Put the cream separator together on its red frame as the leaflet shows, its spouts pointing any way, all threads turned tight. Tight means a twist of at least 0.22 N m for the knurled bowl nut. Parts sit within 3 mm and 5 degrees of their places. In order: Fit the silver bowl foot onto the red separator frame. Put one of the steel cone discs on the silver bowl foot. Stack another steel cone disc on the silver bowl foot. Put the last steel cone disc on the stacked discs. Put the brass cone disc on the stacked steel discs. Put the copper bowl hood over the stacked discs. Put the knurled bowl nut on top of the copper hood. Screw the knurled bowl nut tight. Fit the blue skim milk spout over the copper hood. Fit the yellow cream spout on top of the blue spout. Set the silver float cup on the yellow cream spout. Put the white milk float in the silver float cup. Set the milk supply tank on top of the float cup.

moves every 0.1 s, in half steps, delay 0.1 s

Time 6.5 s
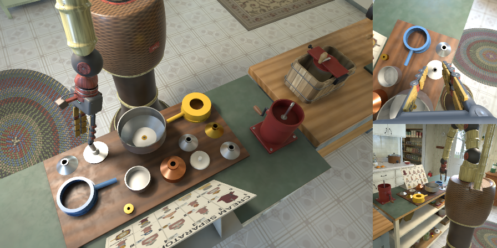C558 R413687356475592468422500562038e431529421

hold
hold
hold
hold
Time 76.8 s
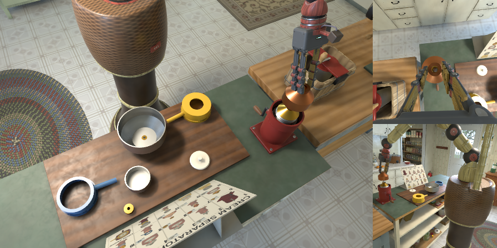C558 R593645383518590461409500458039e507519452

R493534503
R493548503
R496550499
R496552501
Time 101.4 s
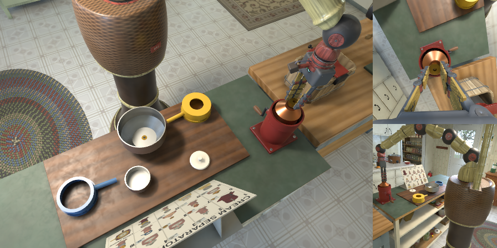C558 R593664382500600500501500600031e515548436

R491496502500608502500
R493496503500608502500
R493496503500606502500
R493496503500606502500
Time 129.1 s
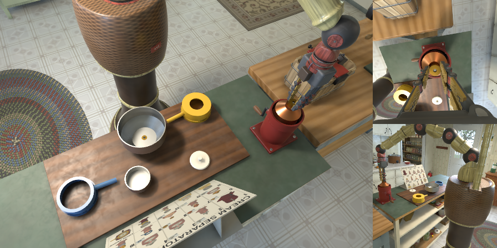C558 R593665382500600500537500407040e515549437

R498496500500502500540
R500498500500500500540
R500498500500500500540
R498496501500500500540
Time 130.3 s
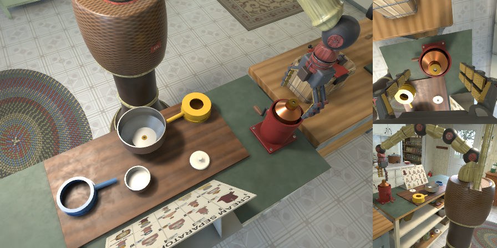C558 R593665382500600500536500407132e515549437

hold
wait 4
R486494497500502498500
R471492491500504498500
R446496483499508496500
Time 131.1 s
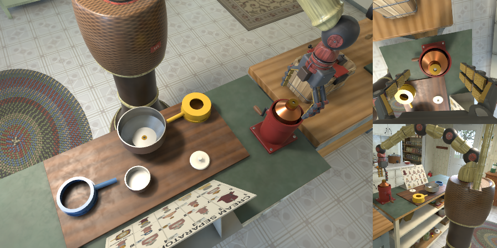C558 R592665381500600500535500406132e514547436

R422502474499512494500
R405508467499514494500
R398510464499514494500
R398512464499516494500
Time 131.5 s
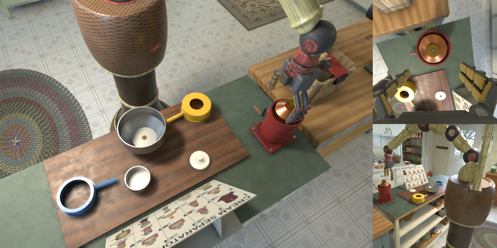C558 R575667375505600499527498404132e503538433

R400512464499516494500
R400512464499516494500
R400514464497516493500
R399512466497516493500
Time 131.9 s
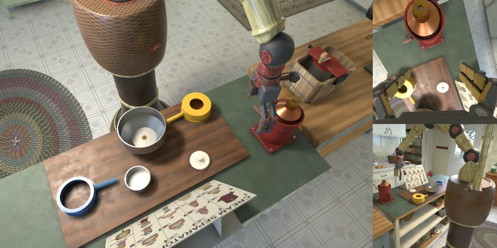C558 R553670367510599498514496401132e491532428

R399512466499516494500
R399512466499516494500
R400512464499516494500
R399512466499516494500
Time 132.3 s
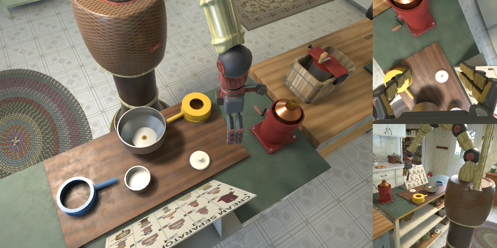C558 R531674359515599495502495400132e478530423

R399512466497516495500
R401512467497516495500
R403512467497514493500
R401512469499514494500
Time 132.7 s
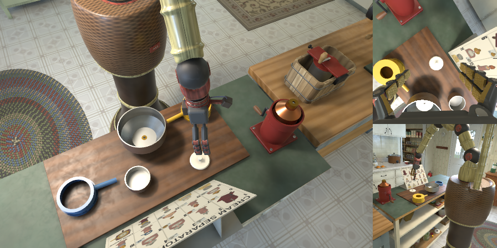C558 R509677351520598492490494401132e465530417

R401512467499516494500
R401512467497516493500
R401512469497516495500
R401512469497516495500
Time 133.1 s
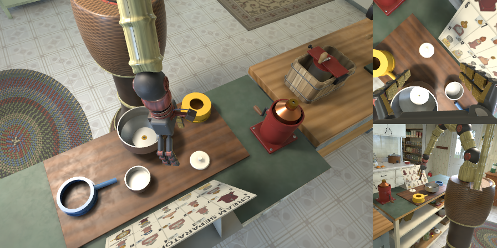C558 R487681342524596489478494403132e452532413

R403512469497516493500
R403512467499516494500
R401512467499516494500
R401512465497516493500
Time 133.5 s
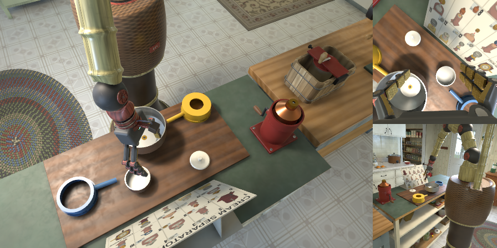C558 R462685333528595485465496407132e438537409

R401512469497516495500
R401512469497516495500
R401512467497516493500
R403512467497518493500
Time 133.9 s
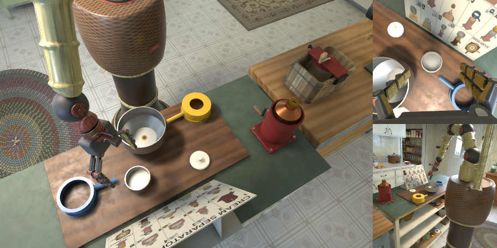C558 R443688326531593481455497411132e424543405

R401512467497518495500
R403516467497516493500
R403522467497516493500
R408532470499514496500
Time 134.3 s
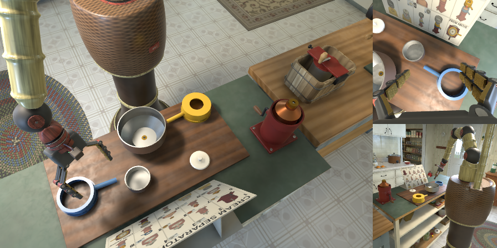C558 R419693317534591475443499418132e411551402

R416542472499514496500
R439548482497510497500
R469544491496506499500
R492530500
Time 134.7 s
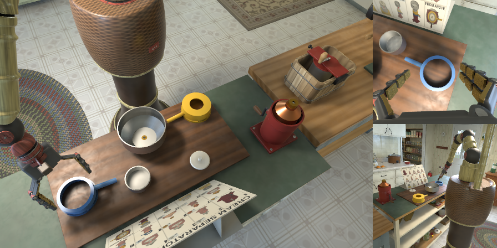C558 R405702312535590473437501422132e402564399

Re494514482
R501498504
hold
hold
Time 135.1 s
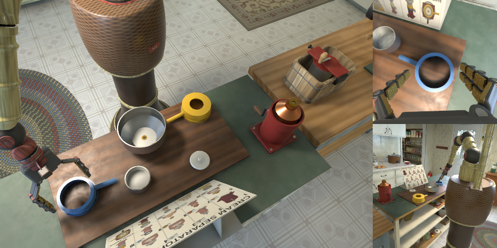C558 R405705312534590472437500423132e402565399

hold
hold
R503496505
R505494505
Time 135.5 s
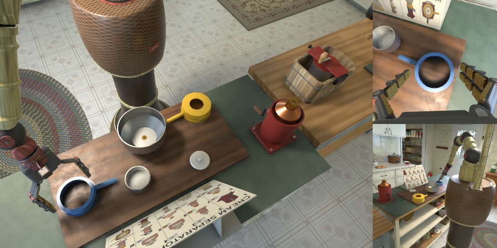C558 R405705312534590472437500423132e402564399

hold
hold
hold
R500510502
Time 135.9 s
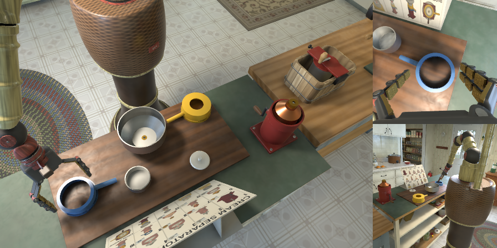C558 R405705312534590472437500423132e402564399

R499522504
R501532504
R500532502
R500528502
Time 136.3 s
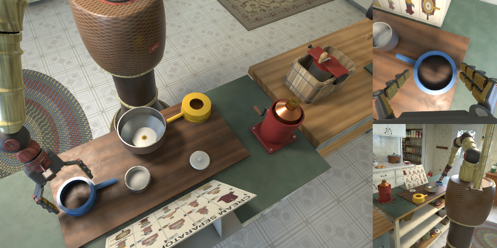C558 R405712312534590472437500422132e402570397

R499520504
R501508504
hold
hold
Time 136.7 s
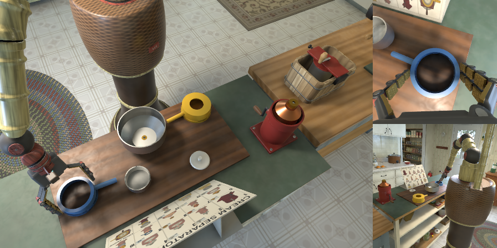C558 R405715312534590472437500423132e402573397

hold
R500496502500500500460
R500496502500500500460
R499496504500500500460
hold
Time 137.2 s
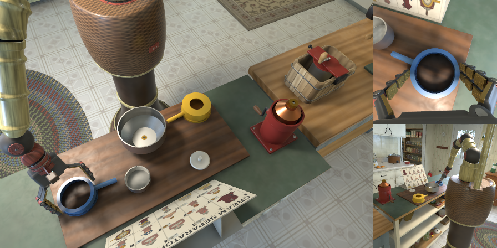C558 R405715312534590472437500423132e402573397

hold
hold
R500496502500500500460
R500496502500500500490
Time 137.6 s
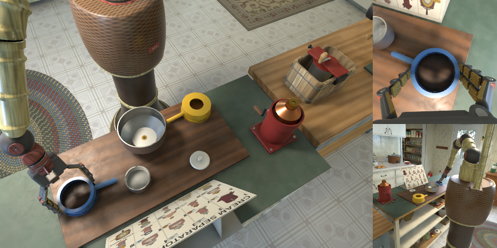C558 R405715312534590472437500423123e402573397

R501496502500500500490
R501496502500500500490
R501492504
R501474504
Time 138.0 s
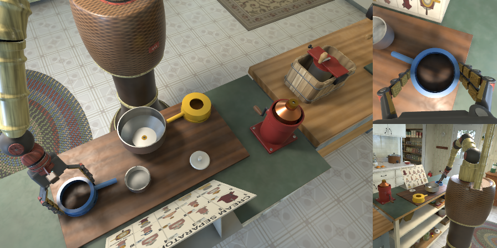C558 R405715312534590472437500423122e402573397

R505450503
R519422508500498500500
R537408519500496498500
R558408524500494498500
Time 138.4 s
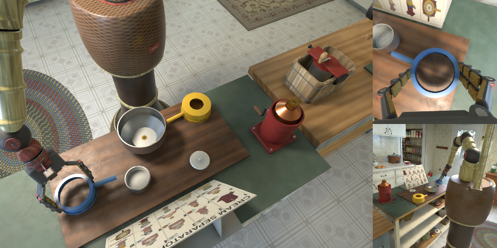C558 R408704313534590472437499422122e405559400

R575420530500490500500
R588436535502488500500
R594448536502490499500
R598458537500490498500
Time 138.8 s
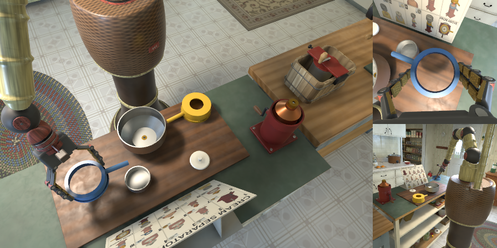C558 R425688320535590474442499418122e415544405

R600464540500488498500
R601468542500488498500
R603472543500488498500
R603474543500488498500
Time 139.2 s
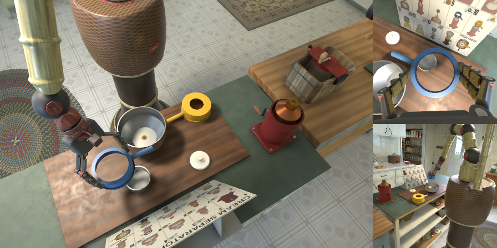C558 R448681328537590477449499414122e428536409

R602474540500488498500
R602474540500488498500
R602474540500488498500
R602474540500488498500
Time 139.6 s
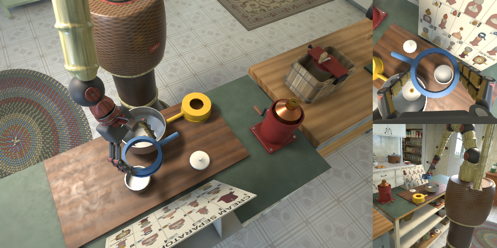C558 R473676337540590481458499409122e440531414

R602474540500488498500
R601474542502488499500
R600474540500488498500
R600476540500488498500
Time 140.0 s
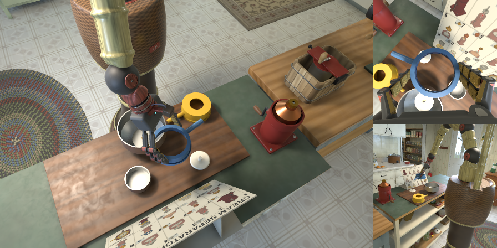C558 R493672345541590484465500406122e451527419

R601476542500488498500
R602474540500488500500
R602472540500488500500
R602474540500488498500
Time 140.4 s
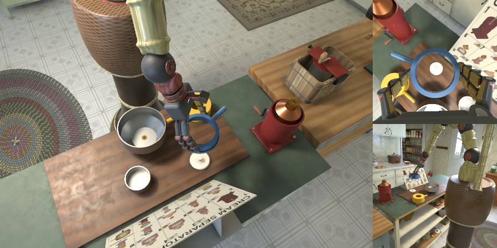C558 R516667353542590488473500404122e463524423

R602474540500490498500
R600476540500490498500
R602474540500488498500
R601476542500488498500
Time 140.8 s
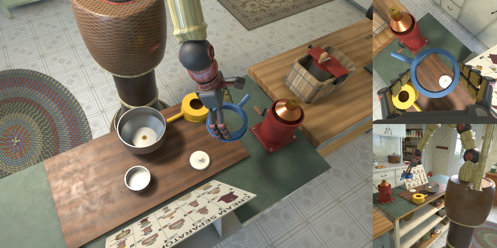C558 R538663361543590492481500402122e474523428

R602478540499490498500
R602482540499492498500
R602482540500494498500
R602486540500494498500
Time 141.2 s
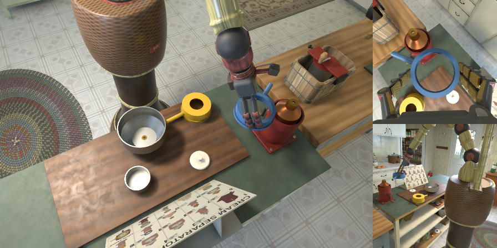C558 R561659370544590494488500401122e485524432

R602490540500494498500
R600492540
R594492536
R573494529
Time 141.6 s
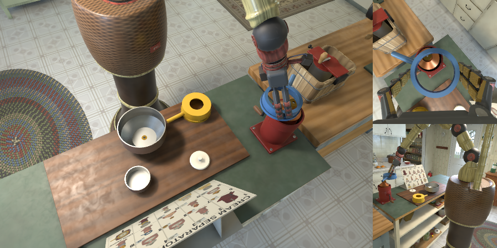C558 R587658379544590496491500400122e497528436

R548496522
R521494509
hold
R494494499
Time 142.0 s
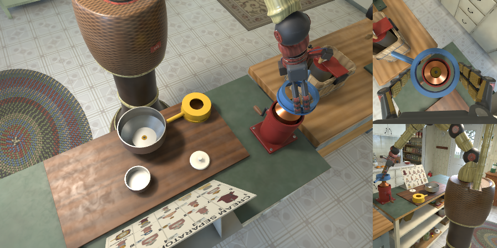C558 R594658382544590496491500400122e500529438

R496496501500498500500
hold
hold
hold
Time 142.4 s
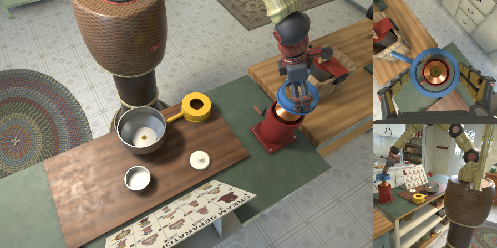C558 R594658382544590496492500400122e500530438

hold
R492494498
R490496498
R492496498
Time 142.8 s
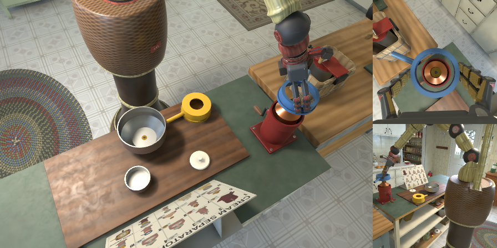C558 R593658382544590496492500400122e500530438

hold
hold
R496512499
R497528497
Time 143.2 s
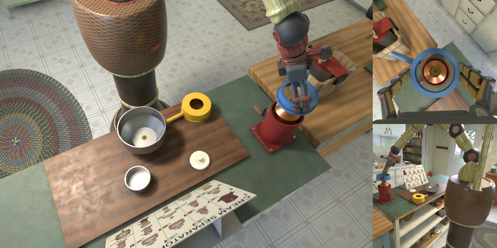C558 R593658382544590496492500400122e500530437

R496540499
R496542499
R496544499
R496542501
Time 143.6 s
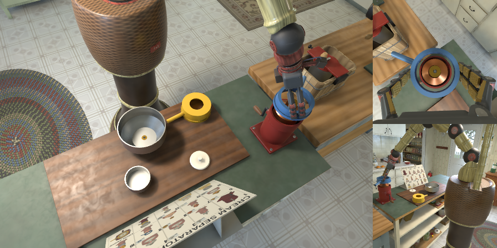C558 R593668381544590497492500400122e503537435

R495538503
R496530501
R496522499
R496514501
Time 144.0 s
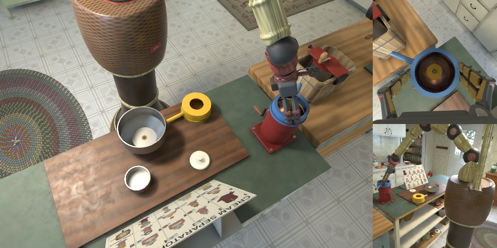C558 R593677382544590496492500400122e505542433

R496504501
hold
hold
hold
